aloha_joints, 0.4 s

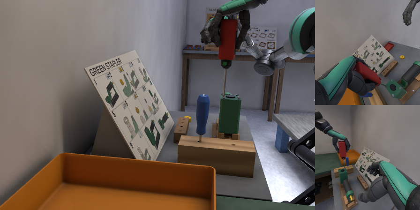R joints 19 56 23 126 -79 75 -161, 421 -221 1096, 0 63 -78, 89 36 29, 74, tips 15 2 125, 21 91 125, 4 91 125, -12 92 122, -28 93 108. L joints -22 139 53 114 107 -44 34, 498 62 1116, 10 -5 -99, -84 53 -11, 36, tips 17 -18 124, 21 -69 125, 4 -68 125, -12 -63 121, -28 -65 109. Torso joints 213. Base. Camera 805 917 1186, -13 -95 -27, -99 13 2
[-0.376, 2.419, 0.921, 1.986, 1.872, -0.768, 0.598, 0.37, 0.017, -0.018, 0.124, 0.021, -0.069, 0.125, 0.004, -0.068, 0.125, -0.012, -0.063, 0.121, -0.028, -0.065, 0.109, 0.326, 0.978, 0.403, 2.202, -1.374, 1.315, -2.812, 0.77, 0.015, 0.002, 0.125, 0.021, 0.091, 0.125, 0.004, 0.091, 0.125, -0.012, 0.092, 0.122, -0.028, 0.093, 0.108, 0.213, 0.000, 0.000, 0.000]

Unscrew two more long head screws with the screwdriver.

[-0.432, 2.394, 0.965, 1.995, 1.813, -0.792, 0.624, 0.22, 0.018, -0.063, 0.107, 0.020, -0.047, 0.118, 0.005, -0.053, 0.120, -0.012, -0.058, 0.120, -0.028, -0.065, 0.109, 0.331, 0.981, 0.397, 2.198, -1.373, 1.313, -2.812, 0.77, 0.015, 0.002, 0.124, 0.021, 0.091, 0.125, 0.004, 0.090, 0.125, -0.012, 0.092, 0.122, -0.028, 0.094, 0.107, 0.213, 0.000, 0.000, 0.000]
